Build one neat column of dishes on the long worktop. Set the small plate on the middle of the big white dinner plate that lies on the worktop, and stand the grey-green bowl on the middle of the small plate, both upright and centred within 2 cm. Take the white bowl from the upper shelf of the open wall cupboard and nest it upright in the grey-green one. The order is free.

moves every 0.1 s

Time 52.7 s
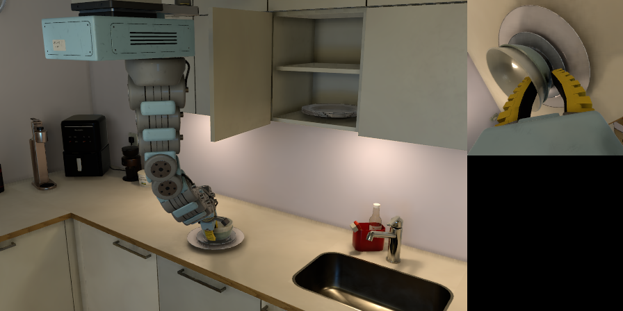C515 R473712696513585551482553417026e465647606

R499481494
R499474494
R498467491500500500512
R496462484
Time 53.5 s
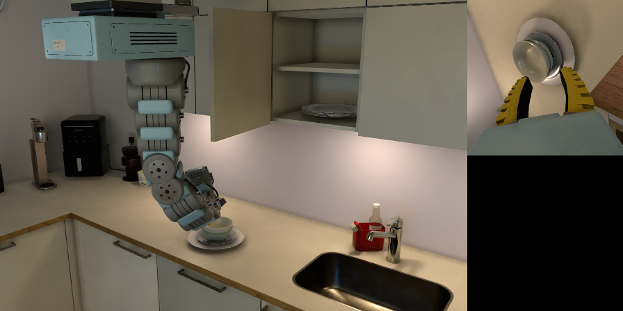C515 R470685682513585551482553417056e471640594

R498487492
hold
hold
R500499501
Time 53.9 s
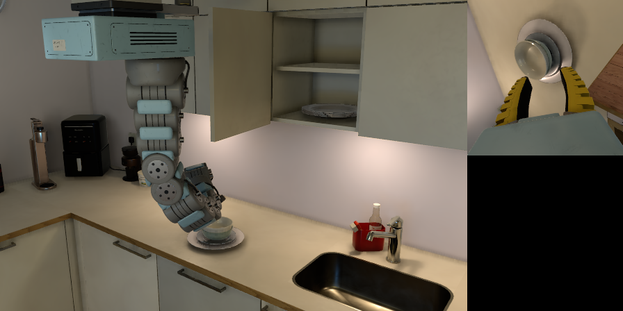C515 R470682680513585551482552417056e472639592

hold
hold
hold
hold
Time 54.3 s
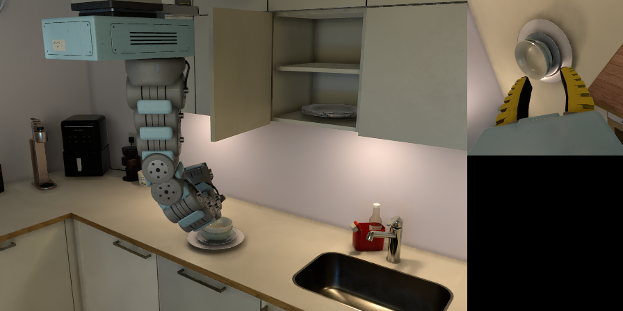C515 R470682680513585551482552417056e472639593

hold
hold
hold
hold
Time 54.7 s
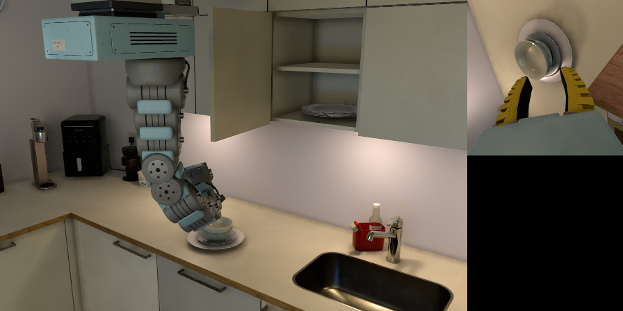C515 R470682680513585551482552417056e472639593

done
